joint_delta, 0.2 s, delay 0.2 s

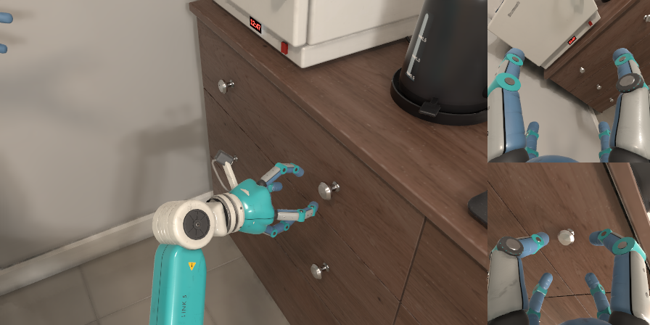R joints 70 4 -24 94 -14 -74 116, 696 -9 107, 94 13 -31, 19 -97 17, 69, tips 0 -41 123, 41 0 123, 0 41 123, -41 0 123. L joints 22 95 75 138 90 -97 147, 368 377 373, 96 1 -29, 2 -100 5, 126, tips 0 73 123, 73 0 123, 0 -73 123, -73 0 123. Torso joints 93. Camera 366 -495 671, 34 69 -64, 88 -47 -3

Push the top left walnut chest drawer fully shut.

done
